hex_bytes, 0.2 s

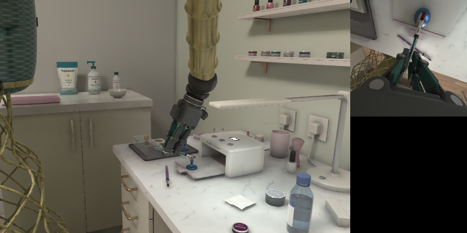R -4 296 897, -38 93 2, 35 16 -92, 9. Camera 394, 0 22 98, 100 -1 0

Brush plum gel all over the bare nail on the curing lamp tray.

7E77FE809800800800FFF
